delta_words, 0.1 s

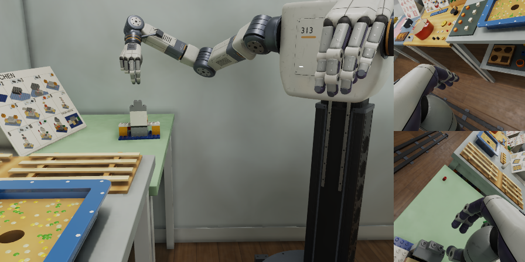R -227 162 1327, 0 100 -3, 3 -3 -100, 27, tips 15 26 124, 24 68 126, 6 68 125, -10 40 66, -21 39 60. L 204 65 506, 0 100 0, 64 0 77, 96, tips 15 12 123, 21 -106 124, 4 -106 125, -13 -107 122, -28 -104 102. Base. Camera 1150, 0 26 96, 100 1 0

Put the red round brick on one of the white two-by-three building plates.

R left 2 down 3 near 11 tipaway 1 cw 1 tipright 1 open 1t500500500i500500500m500501500r500500500l500500500 L right 0 B500500500
